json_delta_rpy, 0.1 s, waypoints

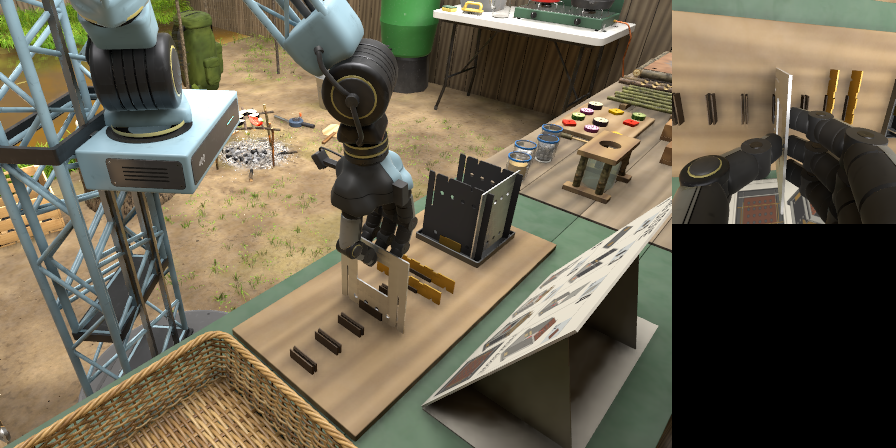R 505 -251 153, 10 13 -99, 64 75 16, 0, tips 0 -12 175, 30 8 177, 0 8 177, -30 8 178. Camera 493 -876 610, -6 83 -55, 100 8 1

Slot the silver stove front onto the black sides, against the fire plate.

{"arm": {"position": {"x": 0.3, "y": 0.3, "z": 1.5}, "rotation": {"roll": 0.2, "pitch": -0.6, "yaw": -0.2}, "thumb": {"thumb_x": 0.0, "thumb_y": 24.2, "thumb_z": -13.8}, "index": {"index_x": 0.0, "index_y": -11.7, "index_z": -5.9}, "middle": {"middle_x": 0.0, "middle_y": -11.6, "middle_z": -5.9}, "ring": {"ring_x": 0.0, "ring_y": -15.1, "ring_z": -7.4}}}
